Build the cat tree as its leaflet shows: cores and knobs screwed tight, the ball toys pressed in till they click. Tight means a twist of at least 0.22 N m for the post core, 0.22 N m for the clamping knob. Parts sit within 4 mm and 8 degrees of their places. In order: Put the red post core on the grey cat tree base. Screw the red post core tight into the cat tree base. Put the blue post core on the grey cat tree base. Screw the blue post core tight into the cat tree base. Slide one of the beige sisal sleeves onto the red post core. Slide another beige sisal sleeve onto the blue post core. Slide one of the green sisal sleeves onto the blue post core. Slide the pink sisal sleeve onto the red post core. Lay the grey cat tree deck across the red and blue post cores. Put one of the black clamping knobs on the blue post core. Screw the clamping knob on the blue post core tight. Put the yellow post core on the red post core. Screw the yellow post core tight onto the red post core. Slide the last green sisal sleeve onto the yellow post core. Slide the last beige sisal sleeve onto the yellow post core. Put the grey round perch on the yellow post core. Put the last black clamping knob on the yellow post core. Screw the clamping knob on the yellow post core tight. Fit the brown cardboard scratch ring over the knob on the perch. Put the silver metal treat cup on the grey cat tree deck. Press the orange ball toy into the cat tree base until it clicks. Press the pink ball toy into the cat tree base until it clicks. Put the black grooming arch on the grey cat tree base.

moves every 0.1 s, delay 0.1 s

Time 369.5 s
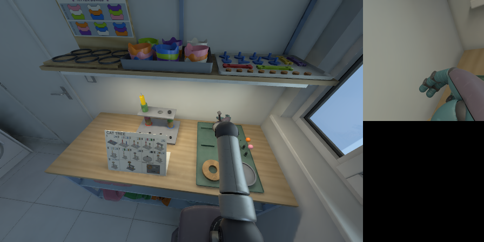C544 R590686451494545589599494510067t515506624i524588626m507588626r490541566l478539559e550609338

hold
R500504499
hold
hold
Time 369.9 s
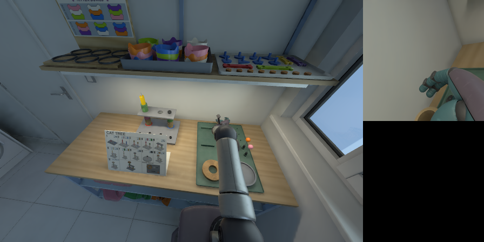C544 R590690451494545589599494510067t515506624i524588626m507588626r490541566l478539559e550612338

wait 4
R499499499
hold
hold
hold
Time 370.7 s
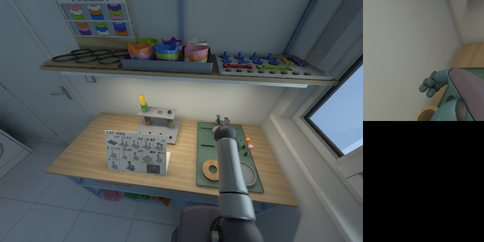C544 R590690451494545589599494510067t515506624i524588626m507588626r490541566l478539559e550612338

hold
R503509500
R505520500
R505532500
R503537500
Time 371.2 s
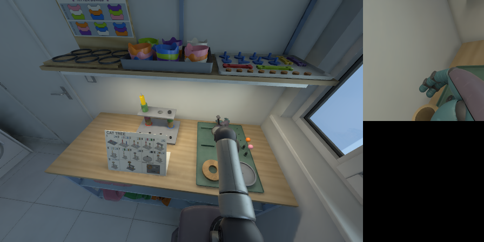C544 R591695452494545589599494510067t515506624i524588626m507588626r490541566l478539559e551617339

R501533499
R501525498
R501515498
hold
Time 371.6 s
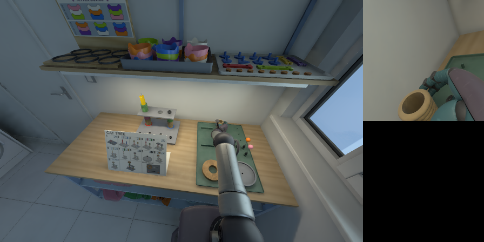C544 R591704452494545589599494510067t515506624i524588626m507588626r490541566l478539559e552626339

hold
Rt500506500i500495500m500494500
Rt500512500i500489500m500488500
Rt500512500i500489500m500488500
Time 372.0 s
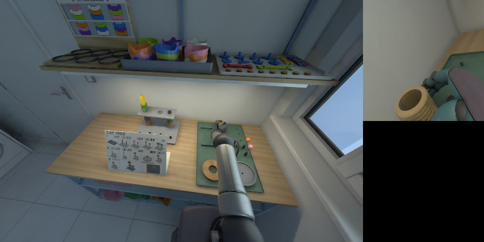C544 R591705452494545589599494510056t515511624i524583626m507582626r490541566l478539559e552627339

Rt500503500i500499500m500498500
Rt501512498i499497499m499496498r500500498l501500499
Rt502526495i498490498m499490496r500500497l501500497
Rt503532492i498485498m499485495
Ri499485498r500500497l501500498
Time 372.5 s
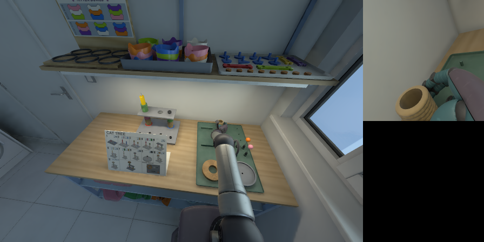C544 R591705452494545589599494510048t515516624i523580625m506579625r490541564l479539558e552627339

Rt502532491i499481497m500481495r500500497l500500498
Ri499481496l500500498
R500499499i499482497r500500497l500500498
Rt502529492i499485497m499485496l500501498
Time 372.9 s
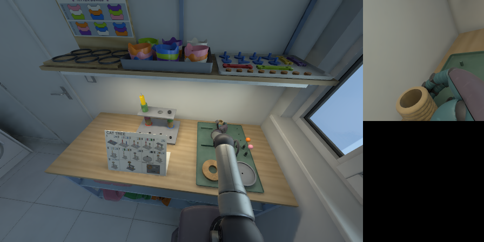C544 R591705452494545589599494510042t515518624i524576625m507575624r490540561l479540555e552627339

Rt502525494i499488498m499488497r500501497l500501498
R500497499t501519496i499491499m500491498l500501498
R500489499t501517497i499493499m500492499r499501498l500501498
R499477499t501514498i499494499m500493499
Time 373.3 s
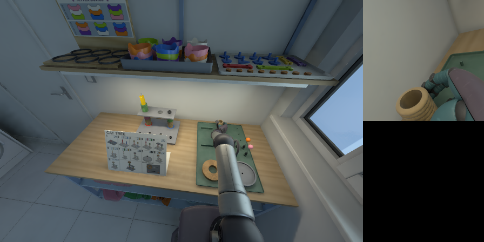C544 R591705452494545589599494510043t515518624i524576625m507576625r491541557l478541552e552626339

R495458498499499499500t501513498r499501499l500501499
R489443497498498499500e489443499
R479433497496495499500t501517497i500493499m500492498r500502499e484432495
R469430496495492499500t502520496i500491499m500490498e481429491
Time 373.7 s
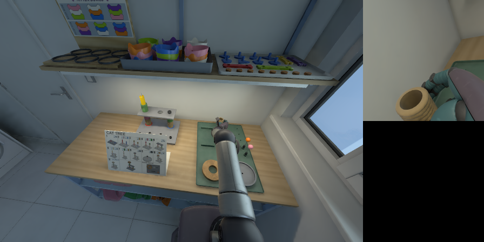C544 R589693451493546589599493511045t514517624i523577625m507576625r490542556l478542551e549611338

R460431495493490498500t502522495m499490497
R453433493492488498500i499490498
R449436493492486498500m499489497
R447437493493484499500
